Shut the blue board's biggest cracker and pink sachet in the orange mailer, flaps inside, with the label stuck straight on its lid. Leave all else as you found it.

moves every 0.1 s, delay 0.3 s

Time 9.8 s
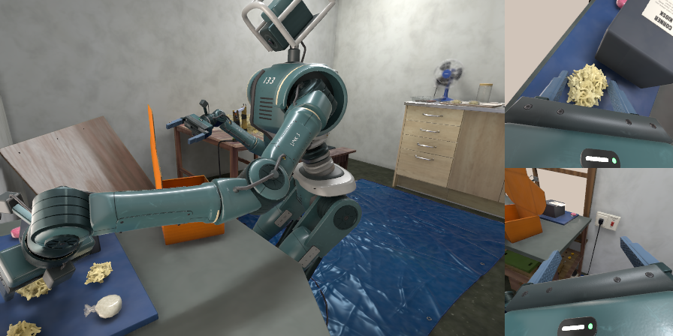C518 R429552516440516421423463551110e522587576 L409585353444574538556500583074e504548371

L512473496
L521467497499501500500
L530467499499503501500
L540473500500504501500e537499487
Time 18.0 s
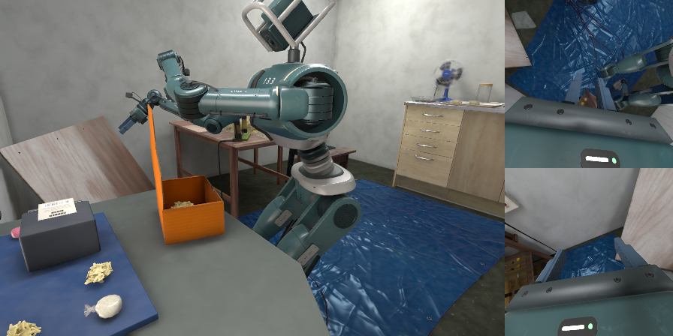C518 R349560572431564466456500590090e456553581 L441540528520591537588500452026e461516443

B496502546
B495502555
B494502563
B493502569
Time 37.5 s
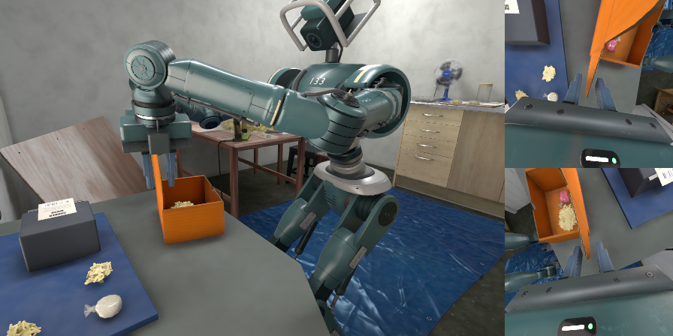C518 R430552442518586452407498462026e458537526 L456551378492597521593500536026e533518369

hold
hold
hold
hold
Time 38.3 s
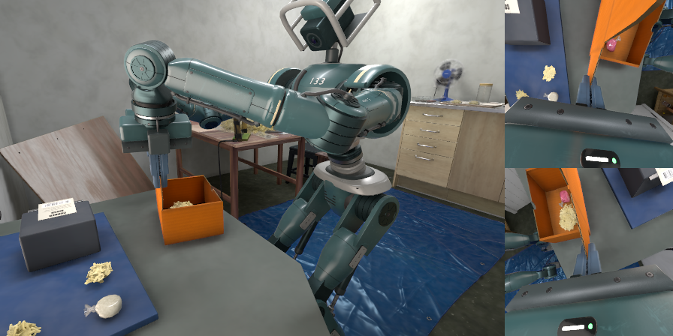C518 R431552442518586452407499463001e458537526 L456551377492598521593500537001e534519369

R509500501500517499500 L506500505500482500500
R510500500500518499500e503511507 L506500505501481500500
R511500500500519499500e503511505 L506500506501481500500
R511500499500520499500 L506500507500481500500
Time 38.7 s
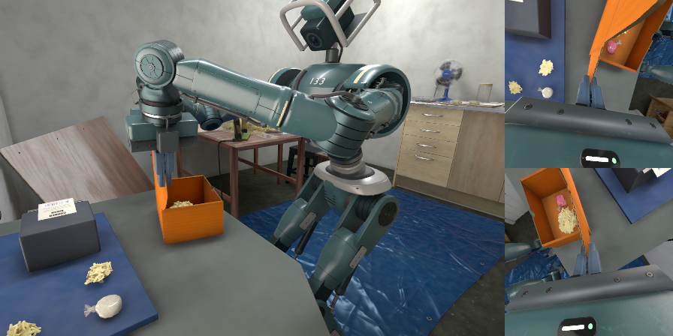C518 R433552442509586449402499480001e458541530 L459550378488598519584500554001e538520366

R510500498500519500500 L506499507500481500500
R510500497500519500500 L505500508500481500500
R511500497501519499500 L504500508501481500500
R511500496501519499500 L504500508501481500500
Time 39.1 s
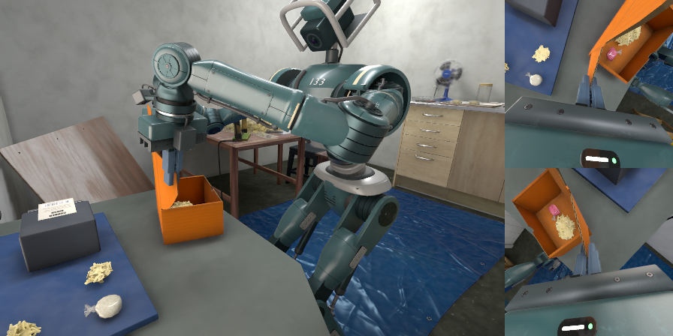C518 R437552443495585448400500509001e460544533 L461550381483598514566500575001e542521364

R510501495501519500500 L503500509500481500500
R510501495500519500500 L503500509500481500500
R510501494500518500500 L502500509500481500500
R509500494501518500500 L502500509501481500500
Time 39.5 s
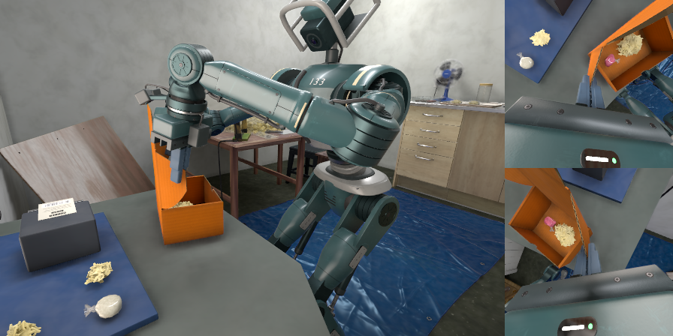C518 R441551442481586452407500537001e460546531 L463550384480598509542500591001e544522363

R508500493501518500500e500493484 L501500509501481500500
R508501493501519500500e496485488 L501500510500481501500
R508501493500519501500e494480490 L501501510500482502500
R508502493499518502500e495479489 L501501510500482503500
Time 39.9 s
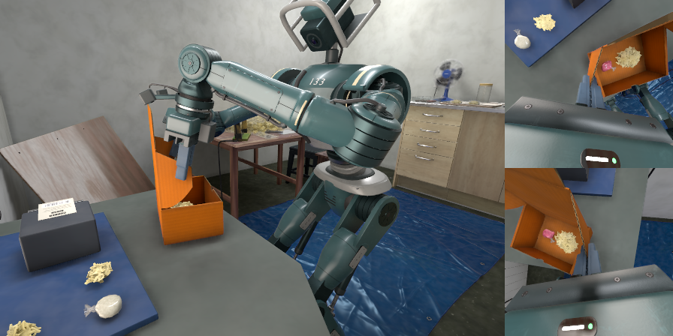C518 R445551440468585459422500562001e461545525 L465550387478597503513500599001e544522363

R508502493499517503500e496479488 L501502510500482504500
R508504493498517505500e497479488 L502503510499483506500
R508506494496516507500e499483487 L503505510499485509500
R509507495495514509500e500488489 L505506509498486511500
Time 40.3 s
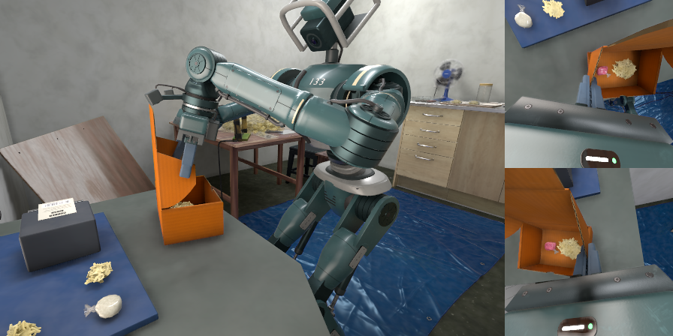C518 R448552437455584469442500582001e459536520 L465550391475597495485501599001e543523363

R508509497494511512500e500491492 L506508508497489513500
R508510498494507514500e500490493 L508510507496492515500
R508512500493504515500e499488496 L509512506495496516500
R507513501493502516500e499488496 L509513505494498517500
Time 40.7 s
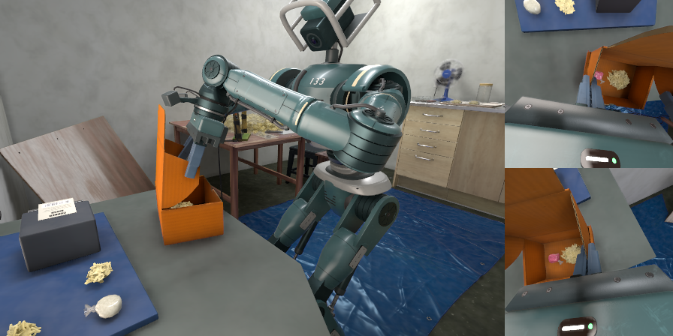C518 R452554434439575475463501593001e458531516 L467553395464592485463500593001e547526362

R505513502494501516500e501489492 L508513503494499517500
R504512502495500515500e502490490 L507512503494500515500
R503509501497500511500e502491490 L505510502495501511500
R502506501498500507500e502496493 L504507501497501507517
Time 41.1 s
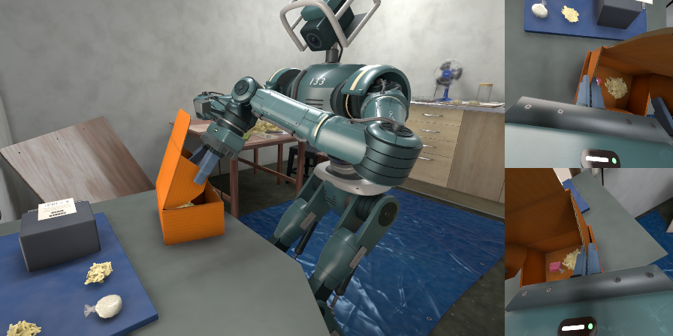C518 R455559434424558472468504595001e458527515 L470557397446580476457498590001e554530360

Re501499497 L502503500499500503500
R500502500501500501500 L502501499
R500501500501500500500
hold
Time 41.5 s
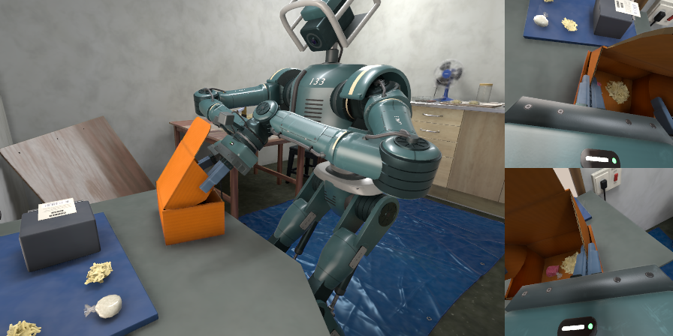C518 R456563435414541468468505594001e459524511 L472561398431567471458496591006e561534359

hold
hold
hold
Re500495498 L505495502500501500500
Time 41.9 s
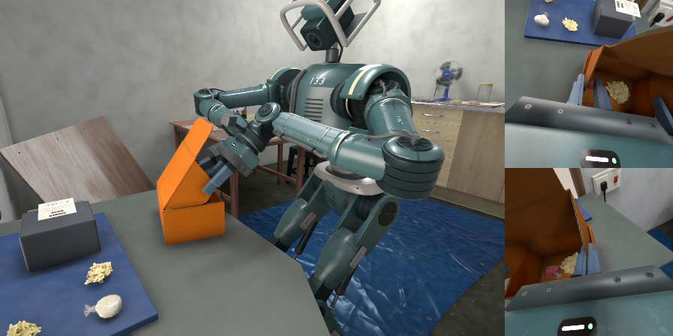C518 R456563435414541469467504594001e459524511 L473561398432567471458496591018e561534359

Re500491497 L511487504499502500500
L518476505498505499500
Re501491496 L522469505497509498500
R500500500500500500500 L522465503496513497500
Re501489496 L520466501495516496500
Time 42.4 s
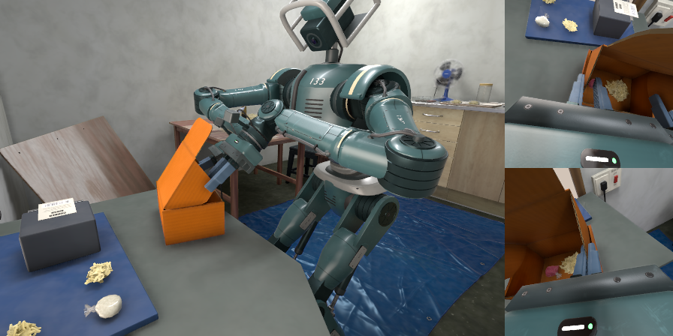C518 R456563435414541468467504594001e459522510 L476557399431567472460497592018e564531358

L515467501495517495500
R500499500e500490497 L511469501494517495540
L505470502494517496540
L500471504495517496540
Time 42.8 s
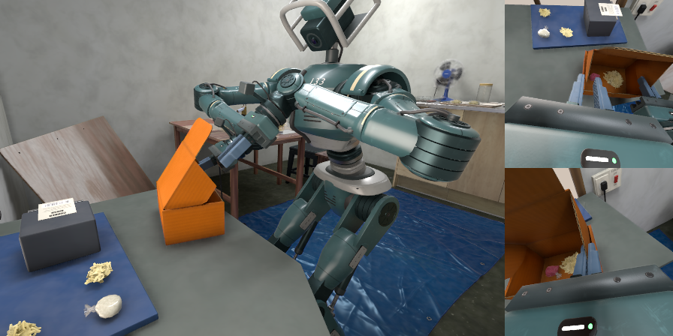C518 R456563435414541468467504594001e459517509 L485543400430569482479505598018e573522355

L495472506495517496540
L491474507494517496540
L485478508494517496538
L479483509494517496500
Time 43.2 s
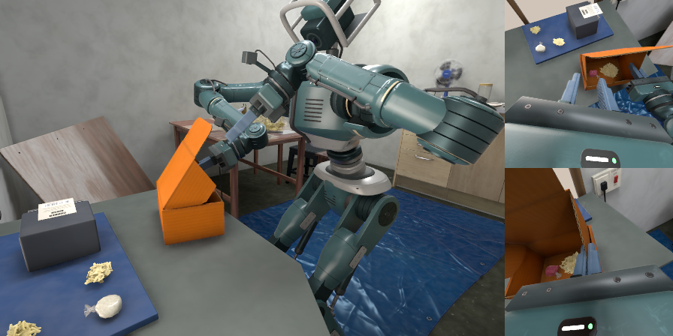C518 R456563435414541468467504594001e459516508 L486530401431572494505513599042e573517355

L474488510494517496500
L473491510494517496500
L473493509494517496500
L474494509494517496500
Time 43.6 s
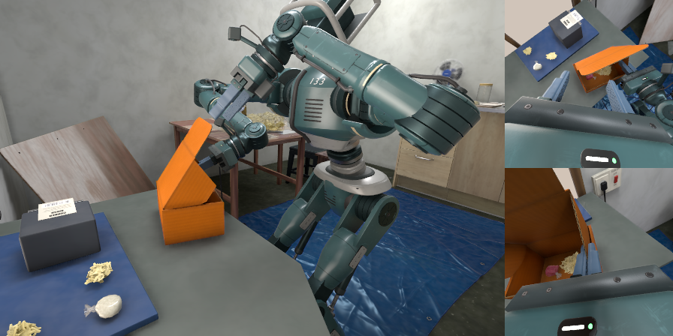C518 R456563435414541468467504594001e459516508 L479521405436576505531521593078e561514357

L475497508495517496500
L477500507495517496500
L479502506494517497500
L480503506494517497500
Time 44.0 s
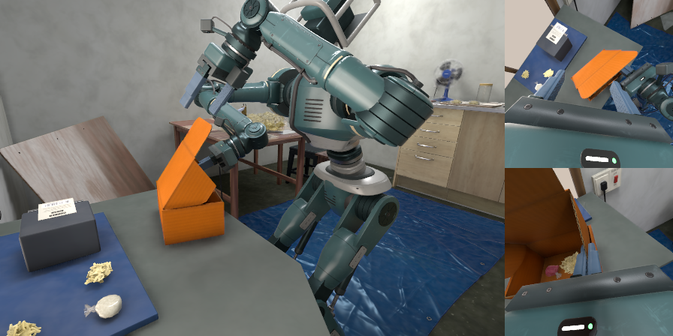C518 R456563435414541468467504594001e459516508 L468518409444581513555525580085e548512361

L483508507494517496500
L486513508494517496500
L490518508494516497500
L495521509495515497500
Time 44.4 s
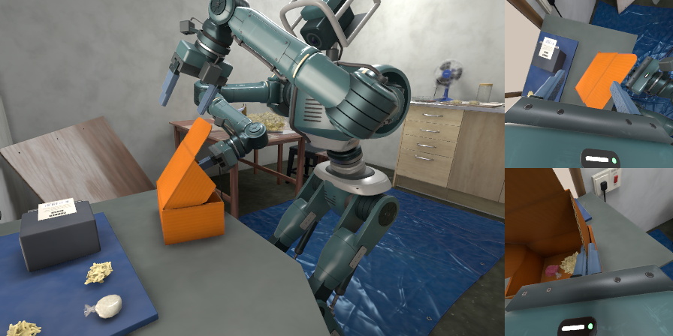C518 R456563435414541469467504594001e459516508 L459519412453586520575527561085e538511366

L502521509496511497500
L507520508498507498500
L511520507499503499500
L513523505
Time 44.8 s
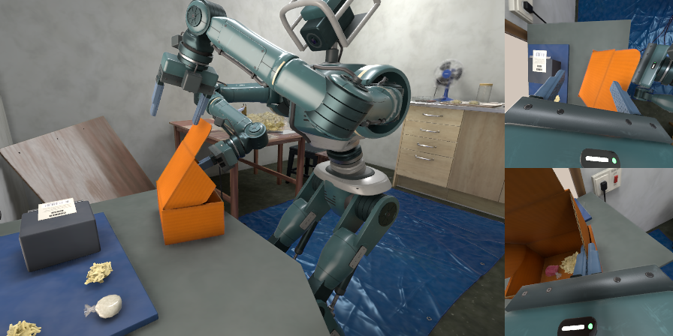C518 R456563435414541469467504594001e459516508 L455527416463590523588526539085e534513369

L510525504
L506526502
L500525500
L496523499
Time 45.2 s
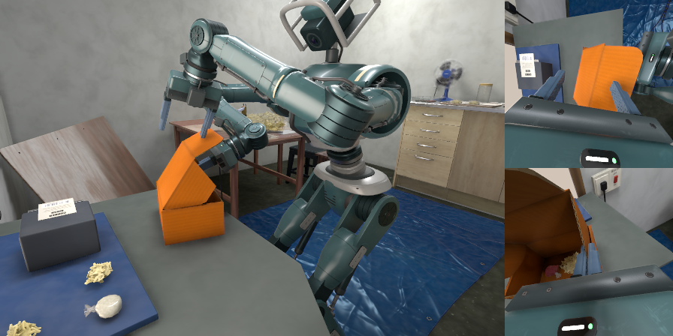C518 R456563435414540468467504594001e459516508 L460536418465591523590526535084e537518367

L495518498
L496511498
L499501499
L503494501
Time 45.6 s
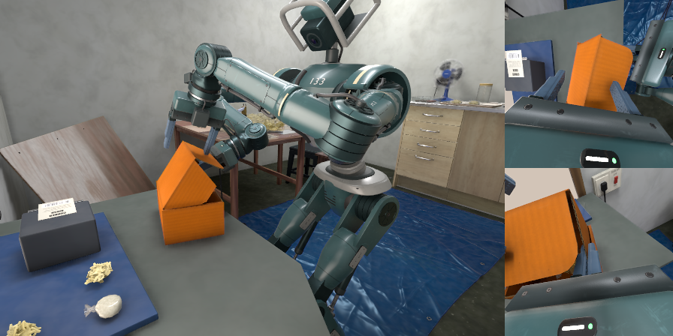C518 R456563435414540468467504594001e459516508 L460546418465591523590525535085e538522366

L505490502
L504489501
L502493501
R501500500499500500519
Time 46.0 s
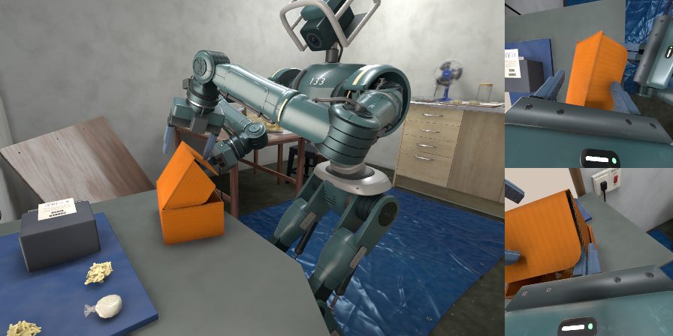C518 R456563435414541469467504594001e459516508 L460546419465591523590525535085e538522366

R500500501e500495500 L500500500
R499500503e501493499 L500500500
hold
hold
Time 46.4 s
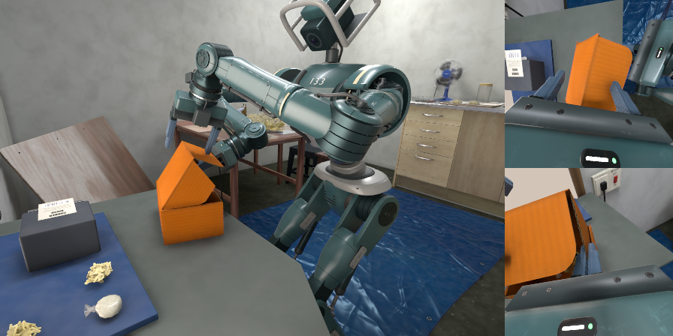C518 R456563435414541469468505595011e459515508 L461543419465591523590526535085e538521366

hold
hold
R507498503e502493496
R516496507501500500500e505484490
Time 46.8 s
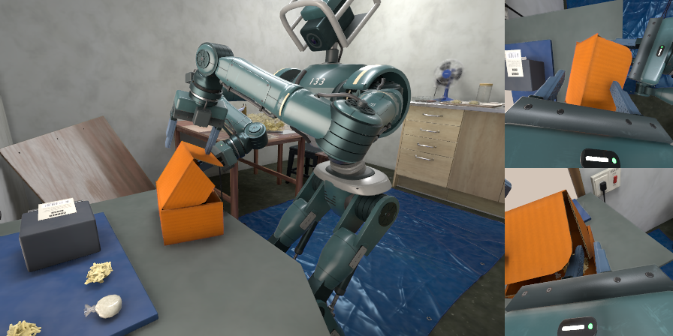C518 R456563436414540468468505594020e459514508 L461543419465591523590526535085e538521366

R523493513501499500500e506479490
R525491519502497499500
R513491525504493497500
R499492526506489496500
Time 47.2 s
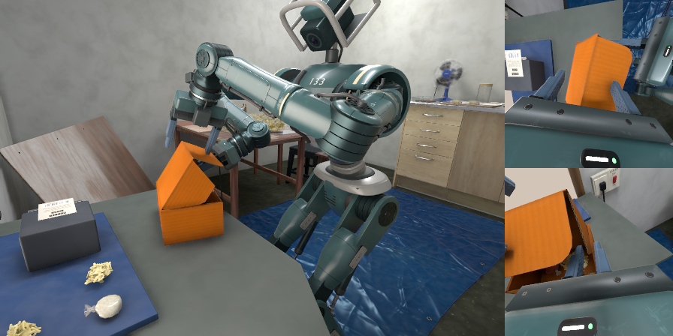C518 R459562437414541469468504594020e460511507 L461543419465591523590525535085e538521366

R486493520507486494500
R479495512507485493500
R476496504507485492500
R475498497507485491500e502484544
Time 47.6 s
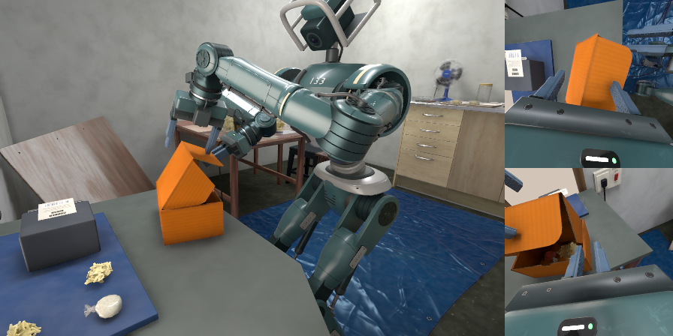C518 R465558447419545462458500591020e458503514 L461543419465591523590526535085e538521366

R475498492507485491500 Le501497499
R475498491507484491500
R476498491506484492500 L501501500
R476499490506484493480 L502503501
